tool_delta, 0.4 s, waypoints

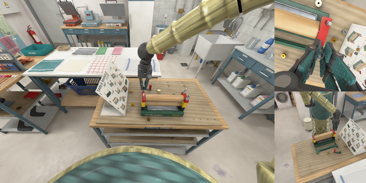R 43 440 490, -1 100 0, -100 -1 2, 11. Base. Camera 686, 0 71 70, 100 0 0

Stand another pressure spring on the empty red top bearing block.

R501500503500500500498 B500500500
